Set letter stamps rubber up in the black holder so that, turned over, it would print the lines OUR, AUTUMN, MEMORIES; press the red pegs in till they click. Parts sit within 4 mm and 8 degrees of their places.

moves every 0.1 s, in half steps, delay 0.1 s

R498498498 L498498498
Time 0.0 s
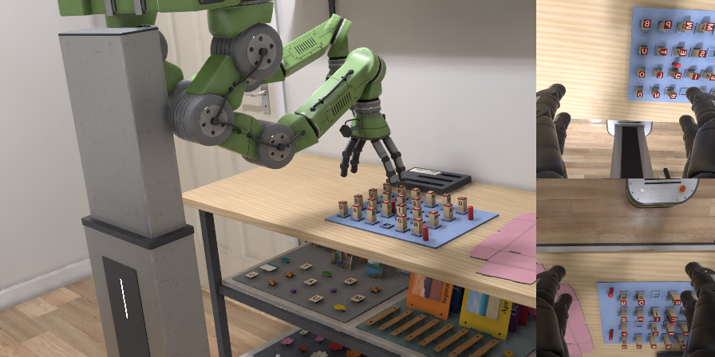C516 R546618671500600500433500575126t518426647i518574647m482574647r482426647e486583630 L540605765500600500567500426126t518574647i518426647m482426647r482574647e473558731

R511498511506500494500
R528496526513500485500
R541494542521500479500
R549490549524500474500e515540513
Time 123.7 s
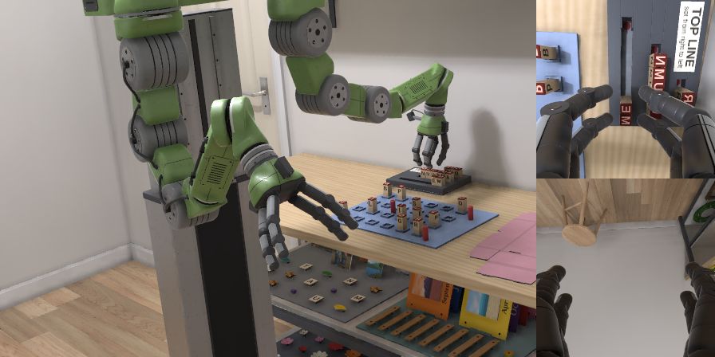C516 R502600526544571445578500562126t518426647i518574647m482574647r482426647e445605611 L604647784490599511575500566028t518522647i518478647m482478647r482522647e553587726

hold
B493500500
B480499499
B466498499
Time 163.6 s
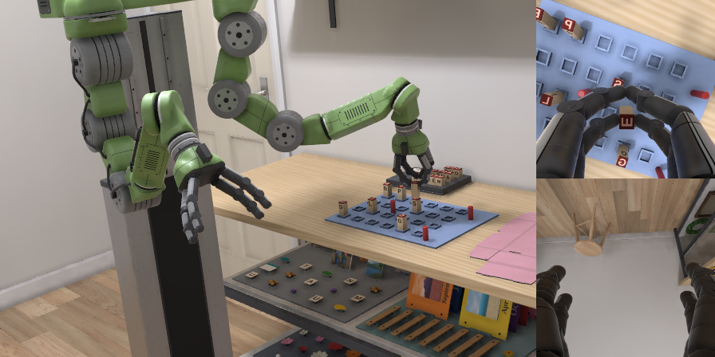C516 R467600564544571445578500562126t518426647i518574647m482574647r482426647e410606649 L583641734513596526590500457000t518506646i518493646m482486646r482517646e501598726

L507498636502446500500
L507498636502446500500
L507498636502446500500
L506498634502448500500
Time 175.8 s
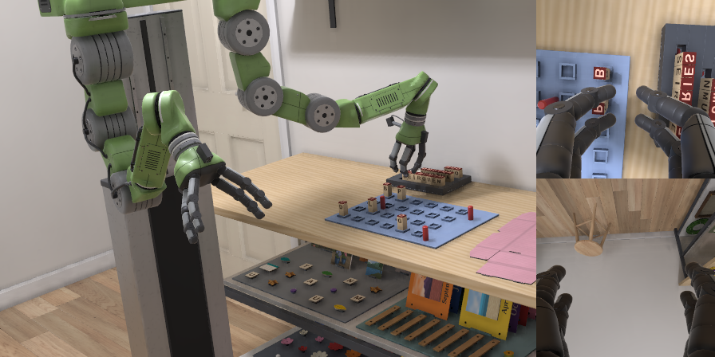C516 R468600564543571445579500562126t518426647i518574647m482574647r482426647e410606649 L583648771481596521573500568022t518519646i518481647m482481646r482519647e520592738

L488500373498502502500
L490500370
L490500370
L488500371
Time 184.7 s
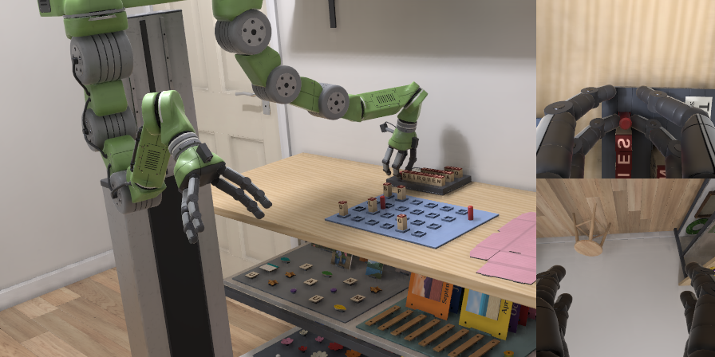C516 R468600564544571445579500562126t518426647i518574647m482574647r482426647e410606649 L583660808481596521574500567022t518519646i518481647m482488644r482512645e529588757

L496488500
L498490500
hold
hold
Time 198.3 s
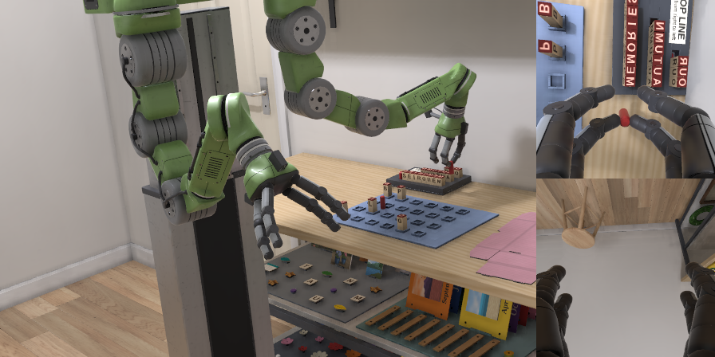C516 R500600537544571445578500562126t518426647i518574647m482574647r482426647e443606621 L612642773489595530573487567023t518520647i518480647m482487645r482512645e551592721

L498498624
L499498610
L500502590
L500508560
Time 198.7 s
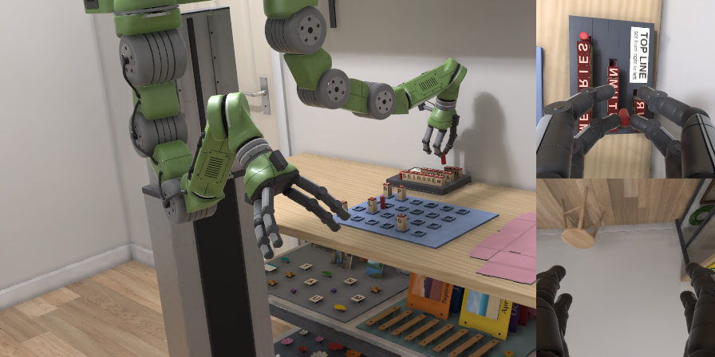C516 R500599537544571445578500562126t518426647i518574647m482574647r482426647e443606621 L613642801489595530573487567023t518520647i518480647m482487645r482512645e559583738

L498516534
L499530514
L498540502
L500534498
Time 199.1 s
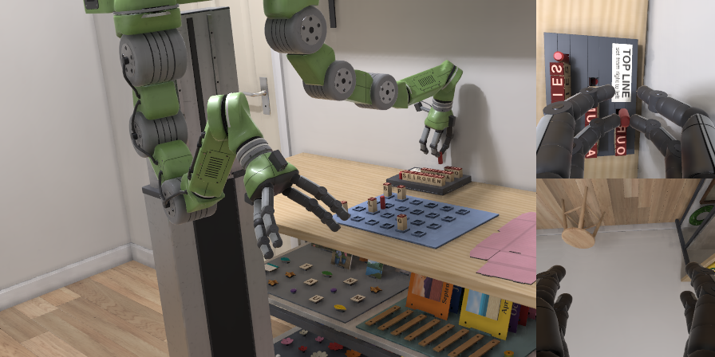C516 R500600537544571445578500562126t518426647i518574647m482574647r482426647e443606621 L613648808489595530573487567023t518520647i518480647m482487645r482512645e560582741

L500522498
L498510500
hold
hold
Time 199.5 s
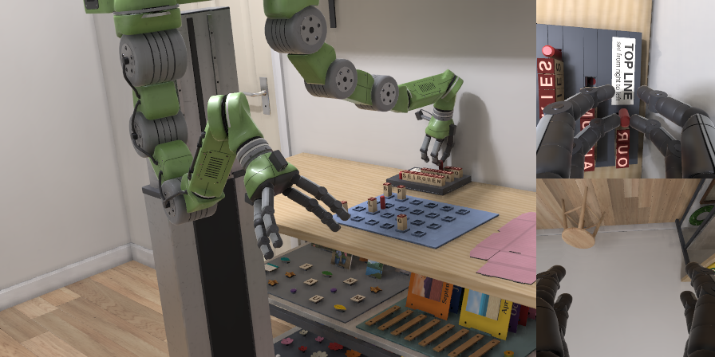C516 R500600537544571445578500562126t518426647i518574647m482574647r482426647e443606621 L614652808490595531573486567023t518520647i518480647m482487645r482512645e560583741

hold
L506502494494494504500
L511504487491490511500
L509502491495492508500
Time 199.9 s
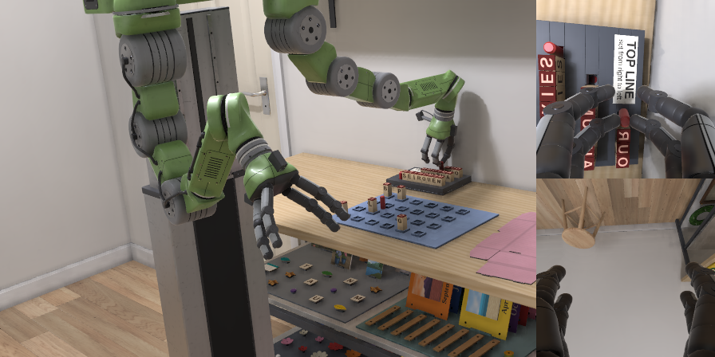C516 R500600537544571445578500562126t518426647i518574647m482574647r482426647e443606621 L615653807485595527571491570023t518520647i518480647m482487645r482512645e564578743

L502504496
L498504498
L496504500
L496504500
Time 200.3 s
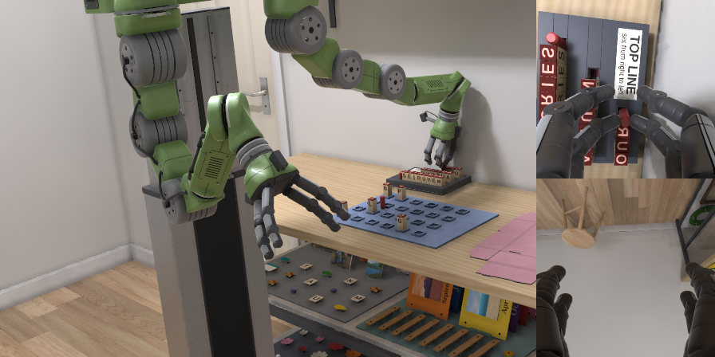C516 R500600537544571445578500562126t518426647i518574647m482574647r482426647e443606621 L615654806484595526570492571023t518519647i518480647m482487645r482512645e566576744

hold
hold
hold
L498500500
L498504500
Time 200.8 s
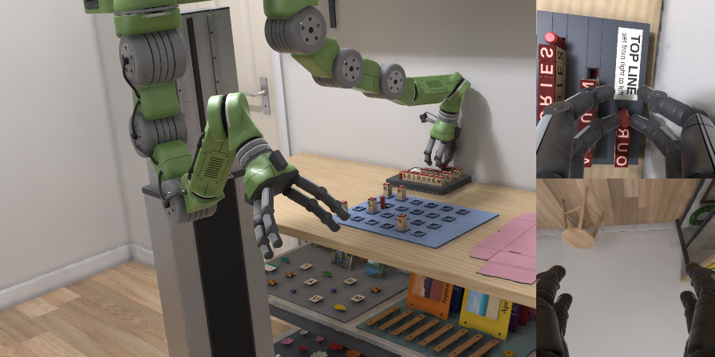C516 R500600537544571445578500562126t518426647i518574647m482574647r482426647e443606621 L615654806484595526570493571023t518519647i518480647m482487645r482512645e566576744

L496508500
L496512500
L496512500
L498510500
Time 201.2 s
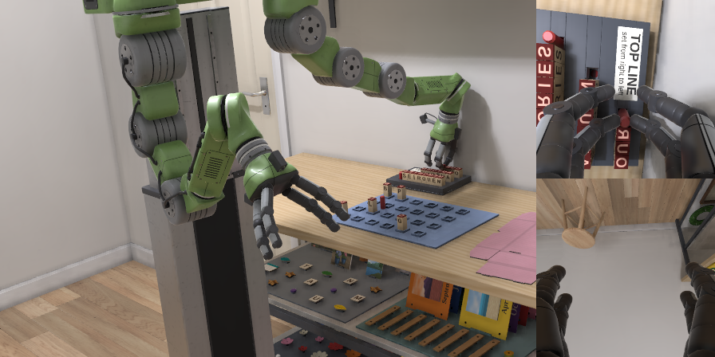C516 R500600537544571445578500562126t518426647i518574647m482574647r482426647e443606621 L615656806484595526570492571023t518519647i518480647m482487645r482512645e567575744

hold
L496504498
hold
hold
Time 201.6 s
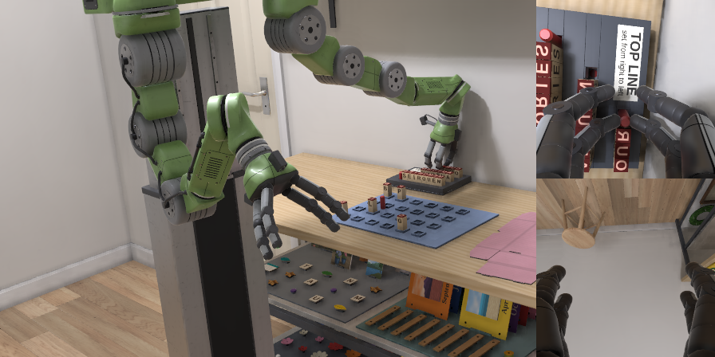C516 R500600537544571445578500562126t518426647i518574647m482574647r482426647e443606621 L615656806484595526570492571023t518519647i518480647m482488644r482512645e567575744

hold
hold
L496500500t500498499i500503499m500498501r500502501
L496498500t500494498i500509497m500504499r500496499
L496496500t500490497i500514495m500510497r500490497
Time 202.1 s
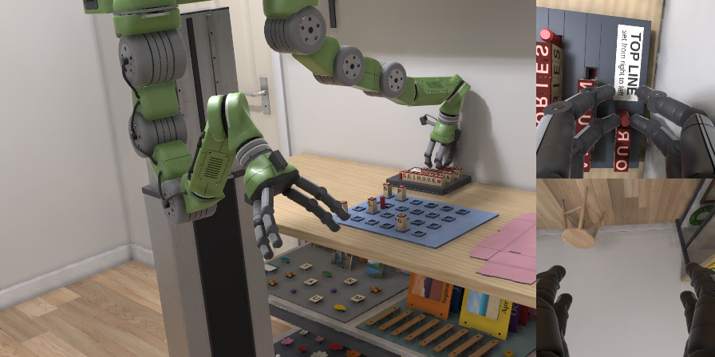C516 R500600537544571445578500562126t518426647i518574647m482574647r482426647e443606621 L615656806484595526570492571017t518517646i518484646m482486645r482513645e567575744

Lt500490496i500516494m500515495r500485494
L496488498t500503502i500495503m500496502r500504502
L496480498t500507503i500490504m500495502r500505502
L498474500r500505502
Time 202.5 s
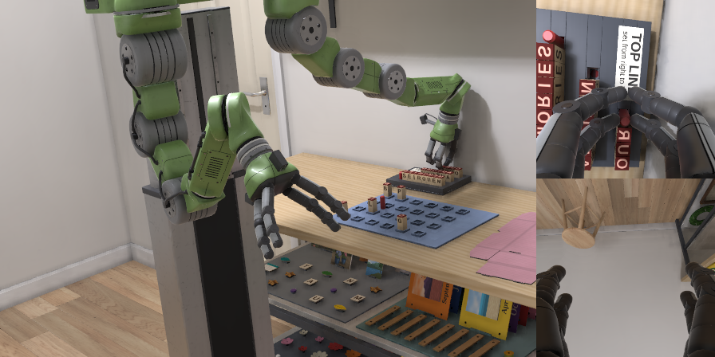C516 R500600537544571445578500562126t518426647i518574647m482574647r482426647e443606621 L615654806484595526570493571011t518514646i518488646m482485646r482515646e566576744

L498478500r500502501
L496486498m500499500r500501500
Lm500500499
L498498500r500500499
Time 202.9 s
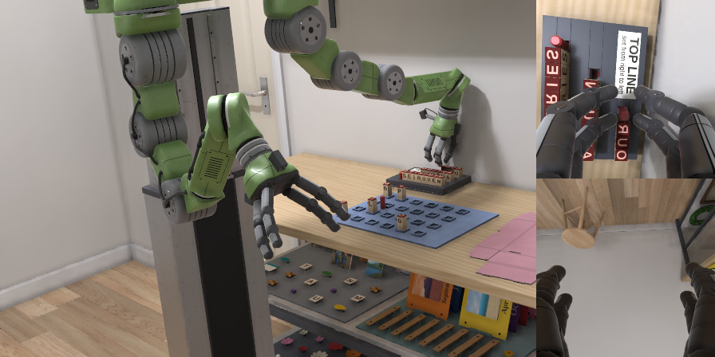C516 R500600537544571445578500562126t518426647i518574647m482574647r482426647e443606621 L615651806484595526570492571017t518516647i518484646m482483647r482517647e565577743

Lm500501500
hold
Lt500497500i500502500m500502500r500498500
L496498500t500495500i500504500m500505500r500496500
L494498500t500495500i500504500
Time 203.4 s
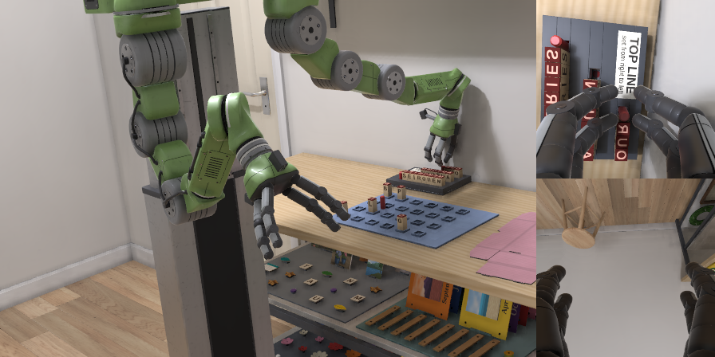C516 R500600537544571445578500562126t518426647i518574647m482574647r482426647e443606621 L615652806484595526570493571013t518514647i518485646m482485646r482515646e565576743

Lt500495500i500504500m500505500r500496500
Lt500495500i500504500m500505500r500496500
Lt500495500i500504500m500505500r500496500
L496500498t500495500i500504500m500505500r500495500
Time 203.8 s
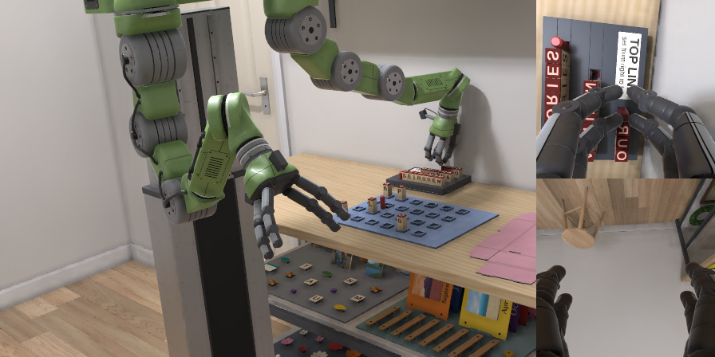C516 R500600537544571445578500562126t518426647i518574647m482574647r482426647e443606621 L615652806484595526570493571002t518507647i518490646m482491647r482510646e565577743

L498504500i500505500m500505500r500495500
L498506500i500505500r500495500
L496510498t500496498i500506498m500506498r500495498
L494518498i500505497
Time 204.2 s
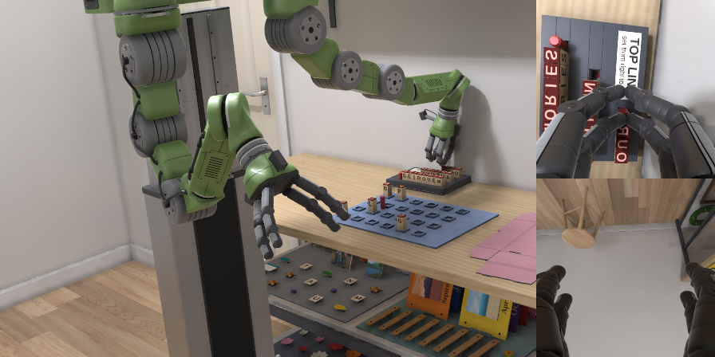C516 R500600537544571445578500562126t518426647i518574647m482574647r482426647e443606621 L615653806484595527570492571000t518505647i518493647m482494647r482508647e565576743

L494526496
L494530496m500505498
L494534496
L492534499
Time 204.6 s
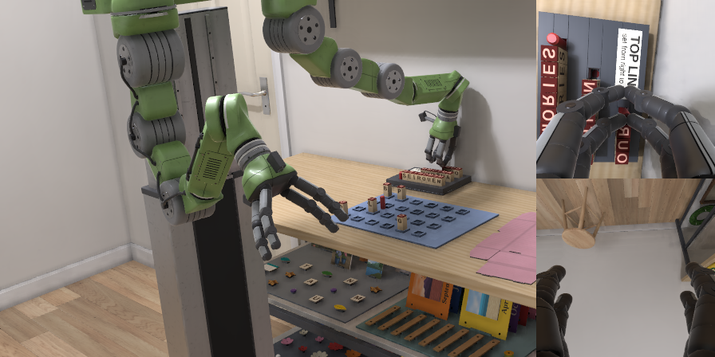C516 R499600537544571445578500562126t518426647i518574647m482574647r482426647e443606621 L615654806485595527570491570000t518505646i518492646m482494646r482509647e566576744

hold
L494524498
L496512498
L496496500r500493498
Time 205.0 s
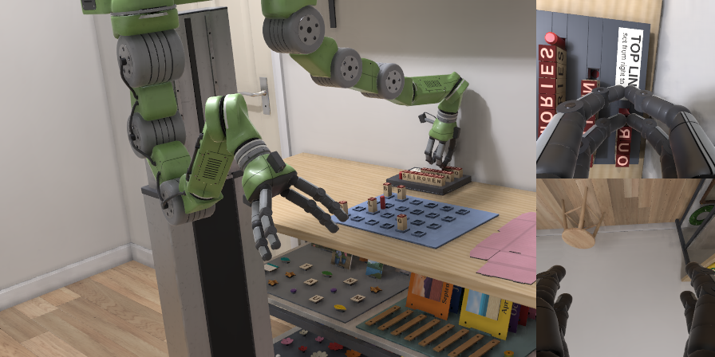C516 R500600537544571445578500562126t518426647i518574647m482574647r482426647e443606621 L615654806485595526570492571000t518505646i518492646m482494646r482509647e566576744

L498474500i500504498
L498454502
L496460498r500495498
L494480496t500497499
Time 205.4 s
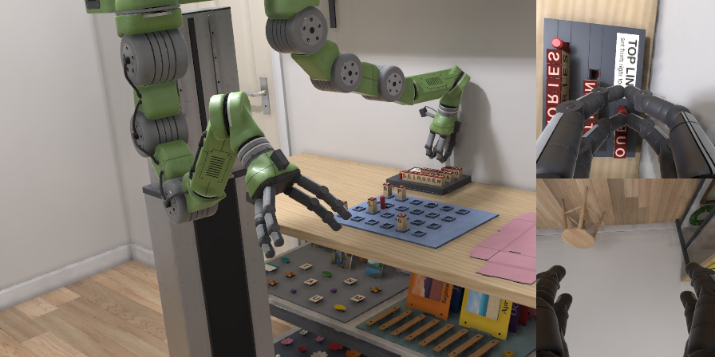C516 R501599537544571445578500562126t518426647i518574647m482574647r482426647e443606621 L615648806484595526570492571000t518504646i518492646m482495646r482507647e564577743

hold
hold
Lt500498498m500504498
hold
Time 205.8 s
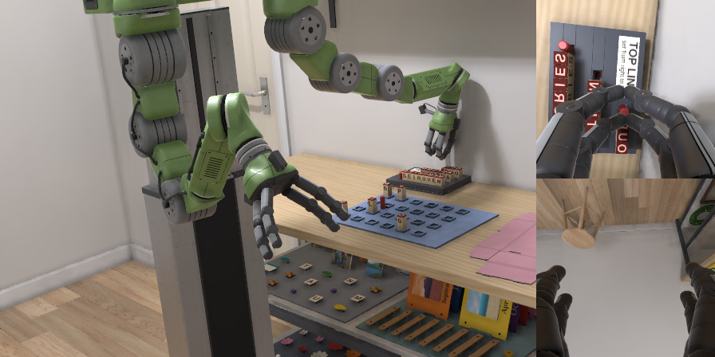C516 R500600537544571445578500562126t518426647i518574647m482574647r482426647e443606621 L615648806484595526570493571000t518505646i518492646m482495646r482507647e565577743

L498500500
L496500500r500496498
hold
hold
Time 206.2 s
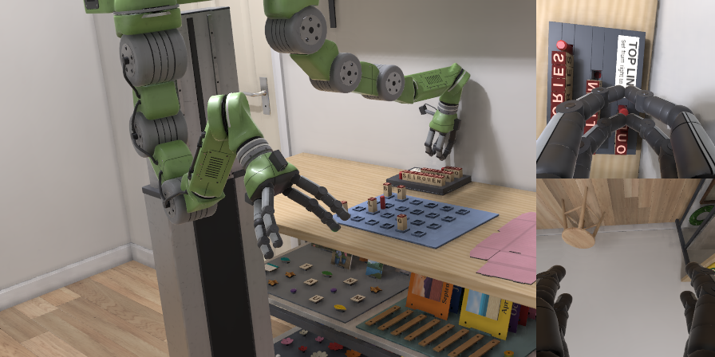C516 R500600537544571445578500562126t518426647i518574647m482574647r482426647e443606621 L615648806484595526570493571000t518505646i518492646m482495646r482507646e565577743

hold
L485494487500506500500m500503498
L470488472498514500500t500502500i500500499m500499499r500500499
L451484453498522502500t500510501i500493501m500491501r500507500
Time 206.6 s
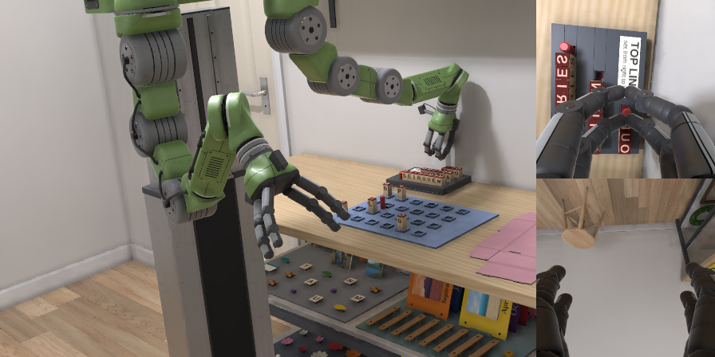C516 R500599537544571445578500562126t518426647i518574647m482574647r482426647e443606621 L613648804484595527573493568000t518505646i518492646m482494646r482507646e563578742

L436480440498528502500t500514501i500488501m500487501r500512501
L425482427498532502500m500488501r500511501
L419486421496534504500
L417494421496536506500m500497500
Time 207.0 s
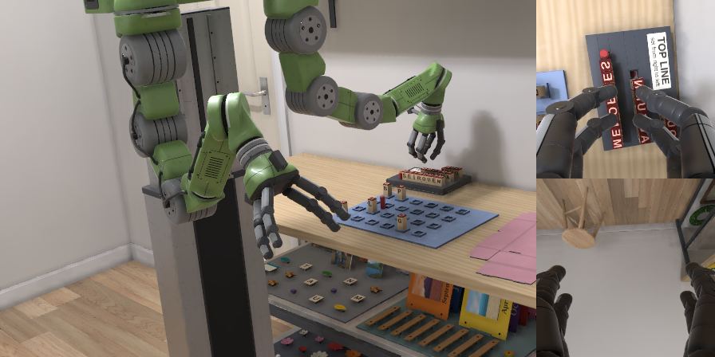C516 R500600537544571445578500562126t518426647i518574647m482574647r482426647e443606621 L598643789491595529587494549022t518519647i518481647m482481647r482519647e542594725

L419500421496536506500
L419508421496536504500t500499500i500501500r500499500
L419514421498536504500i500501500r500499500
Re500502500 L419522419498536506500e403508424
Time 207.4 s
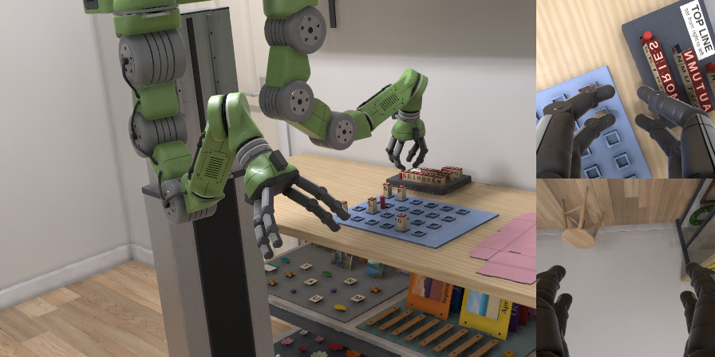C516 R500600537544571445578500562126t518426647i518574647m482574647r482426647e443606621 L581645773496595530597496524022t518519647i518481647m482481647r482519647e522600710

L421526421498536506500
L429528428498532504500
L440528440498528504500
L457522459498520502500
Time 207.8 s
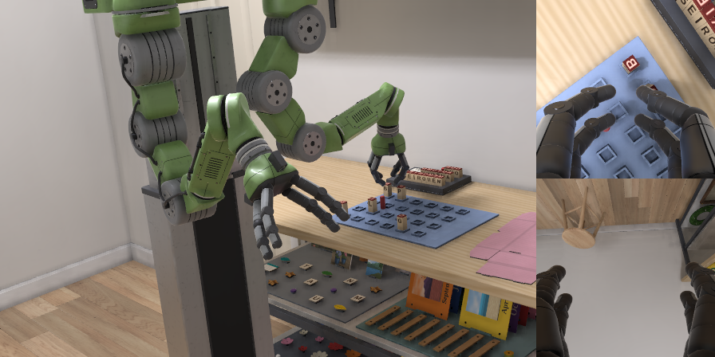C516 R500600537544571445578500562126t518426647i518574647m482574647r482426647e443606621 L566650758500595530600499501022t518519647i518481647m482481647r482519647e503600696

L474514476498512502500
L487508491
hold
hold
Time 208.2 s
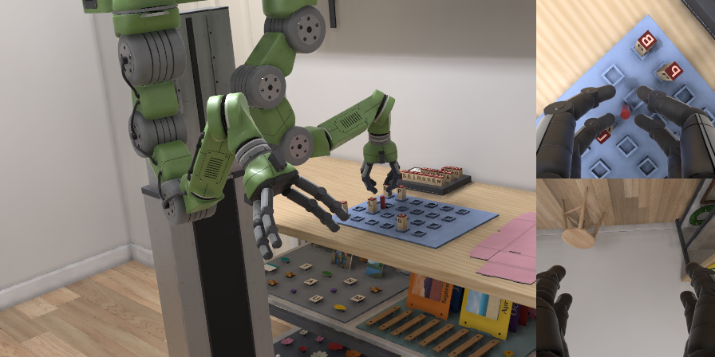C516 R500600537544571445578500562126t518426647i518574647m482574647r482426647e443606621 L562652755501596529600500495022t518519647i518481647m482481647r482519647e499600693

hold
L498512500
L498524500
L498526502
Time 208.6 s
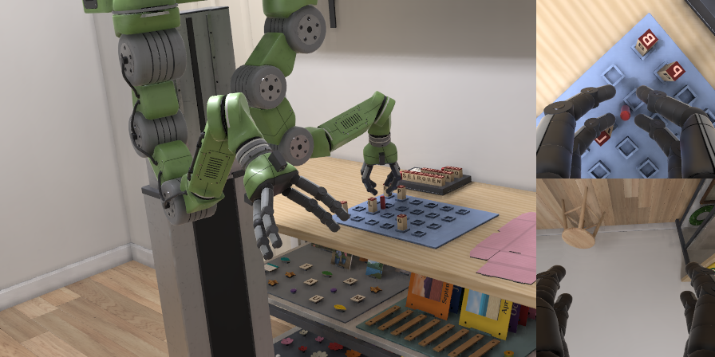C516 R500600537544571445578500562126t518426647i518574647m482574647r482426647e443606621 L562655755501596529600500495022t518519647i518481647m482481647r482519647e499601693

L498520502
L500512502
hold
L498500500
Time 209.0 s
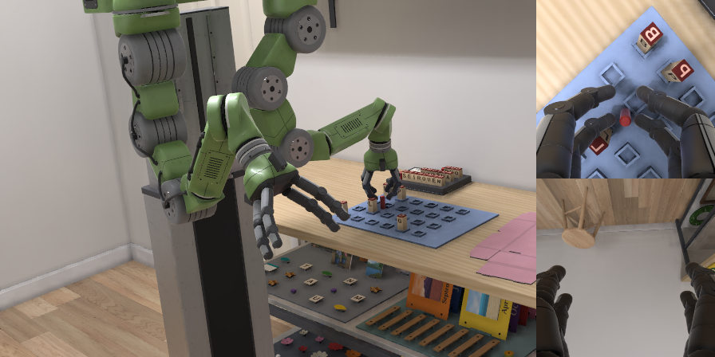C516 R500600537544571445578500562126t518426647i518574647m482574647r482426647e443606621 L563658755501596529600500495022t518519647i518481647m482481647r482519647e499601693

hold
Lm500508500r500491500
Lm500515495r500485495
Lm500515494r500485494
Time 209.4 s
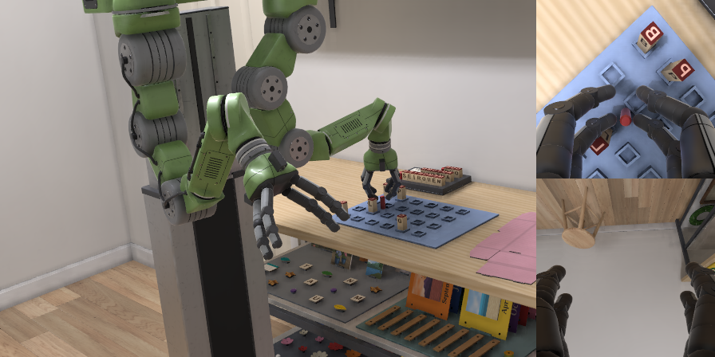C516 R500600537544571445578500562126t518426647i518574647m482574647r482426647e443606621 L562658755501596529600500495022t518519647i518481647m482486646r482513647e499601693

Lm500515494r500485494
Lm500514494r500486494
hold
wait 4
L500496502
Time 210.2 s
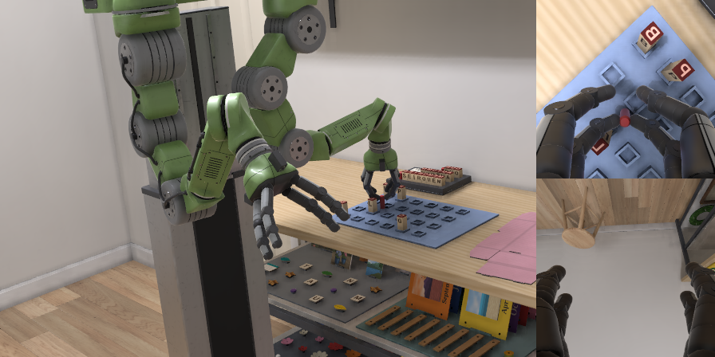C516 R500600537544571445578500562126t518426647i518574647m482574647r482426647e443606621 L562658755501596529600500495022t518519647i518481647m482487645r482512646e499601693

L498488502
L498466500
L500446502500496500500
L505436514500486500500
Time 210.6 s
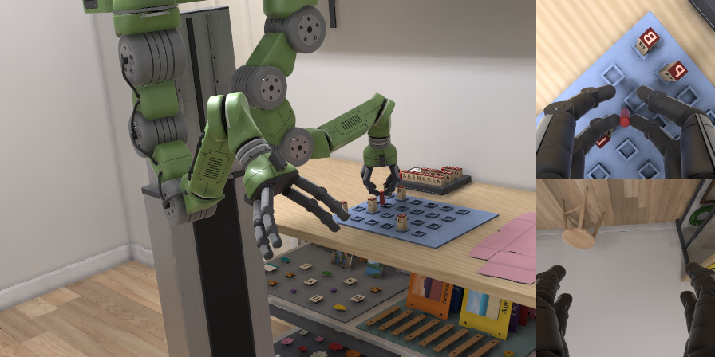C516 R500600537544571445578500562126t518426647i518574647m482574647r482426647e443606621 L562651755501596529600500496022t518519647i518481647m482487645r482512646e499600693

L514440529500478500500
L530460556500472500500
L545480579498470500500
L556492597498470500500
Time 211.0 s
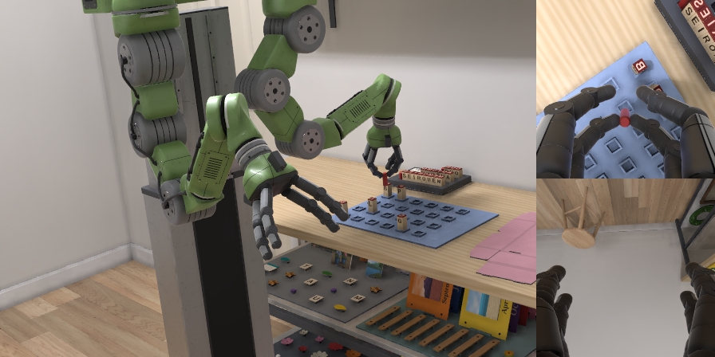C516 R500600537544571445578500562126t518426647i518574647m482574647r482426647e443606621 L568642765496596529599500515022t518519647i518481647m482487645r482512646e511598702

L561496604500470500500
L561498608502470500500
L561498608502470500500
L563498606502470498500
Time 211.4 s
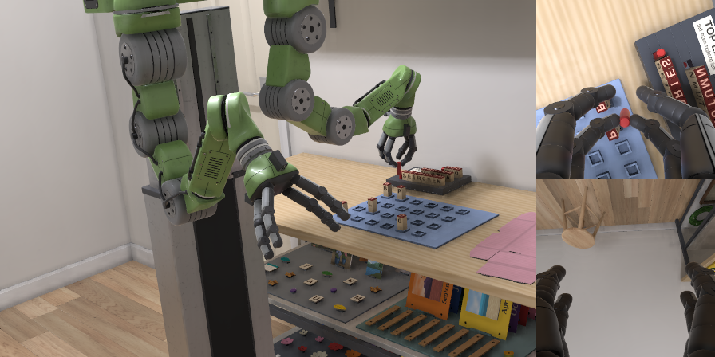C516 R500600537544571445578500562126t518426647i518574647m482574647r482426647e443606621 L582642787488596526593501537022t518519647i518481647m482487645r482512646e532595720

L561498604502470498500
L554502595502470498500
L545504577502472498500
L527510550504474498500
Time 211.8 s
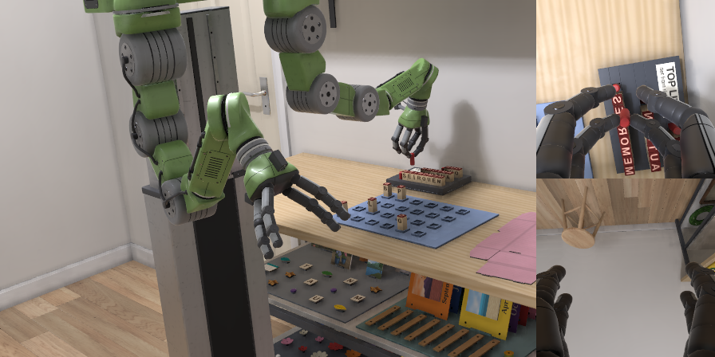C516 R500599537544571445578500562126t518426647i518574647m482574647r482426647e443606621 L594643807482596523582502557022t518519647i518481647m482487645r482512646e550585739

L514516527504478498500
L503532510502484498500
L500540500502490496500
L498538498
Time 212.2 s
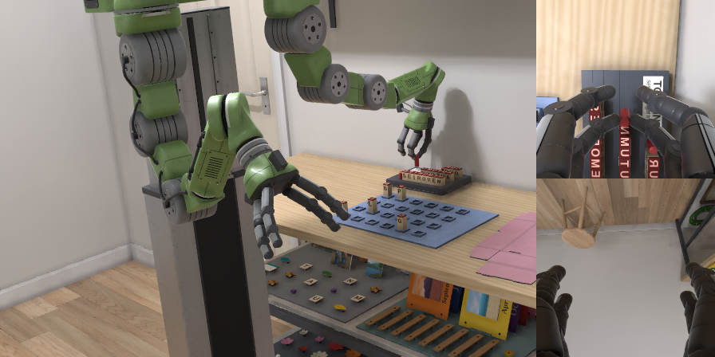C516 R500600537544571445578500562126t518426647i518574647m482574647r482426647e443606621 L596649811480596521574501567022t518519647i518481647m482487645r482512646e554583743

L498524500
L498510500
L498502498500500500500
hold
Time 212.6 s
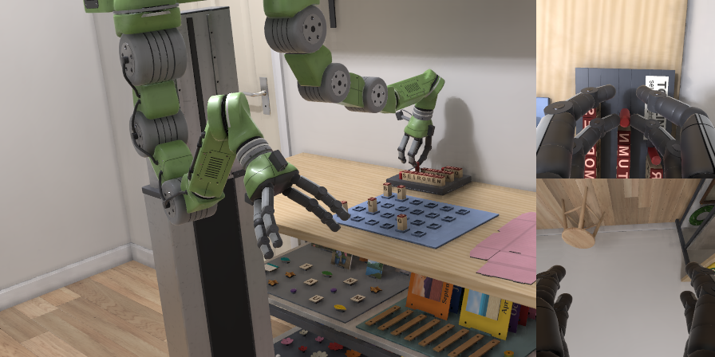C516 R500600537544571445578500562126t518426647i518574647m482574647r482426647e443606621 L596652811480596522574500567022t518519647i518481647m482487645r482512646e554584743

hold
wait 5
L503500492
L509502487498500500500
L507504490
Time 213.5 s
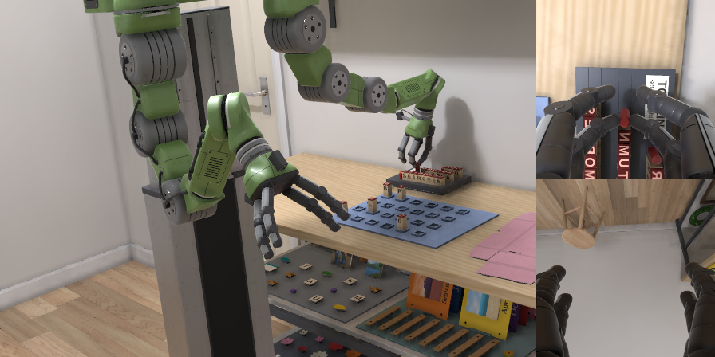C516 R500600537544571445578500562126t518426647i518574647m482574647r482426647e443606621 L597653809480596522574500567022t518519647i518481647m482487645r482512646e554584743

L504504496
L500506498500500500500
L498504500
L496502500
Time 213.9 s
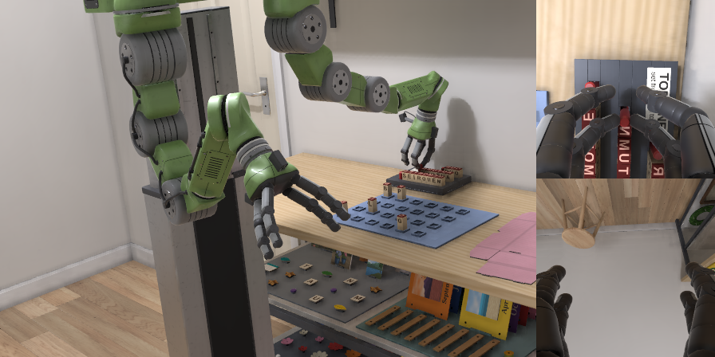C516 R500600537544571445578500562126t518426647i518574647m482574647r482426647e443606621 L598654808480596521574501567022t518519647i518481647m482487645r482512646e555583743

hold
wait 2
L496500502
hold
L496506502
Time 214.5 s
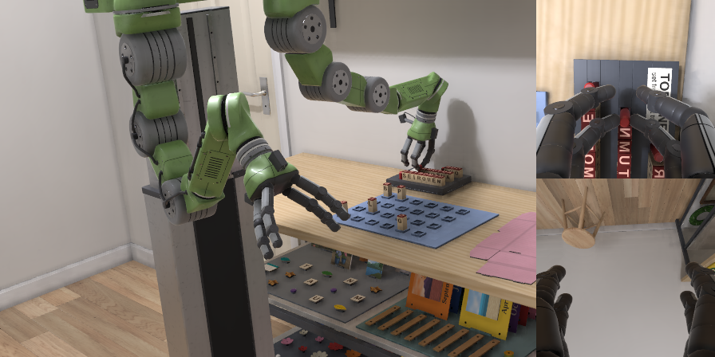C516 R500600537544571445578500562126t518426647i518574647m482574647r482426647e443606621 L598654809480596521574501567022t518519647i518481647m482487645r482512646e555584743

L498512500
L498518498
L496520498
L496518500
